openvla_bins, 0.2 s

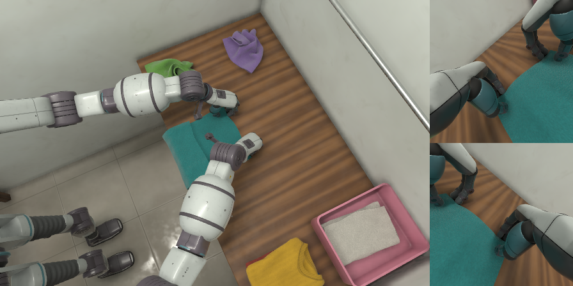R 119 34 1181, 0 33 94, 81 -55 19, 23, tips 21 34 153, 29 77 155, 6 78 155. L 37 -121 1235, 0 33 94, -98 21 -8, 25, tips 21 -34 153, 29 -80 155, 6 -78 155. Base. Camera 1148, 0 -33 -94

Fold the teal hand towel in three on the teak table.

127 129 128 128 128 128 29 128 130 128 128 125 128 128 125 128 127 128 128 128 128 128 37 128 126 128 128 130 128 128 131 128 128 128 128
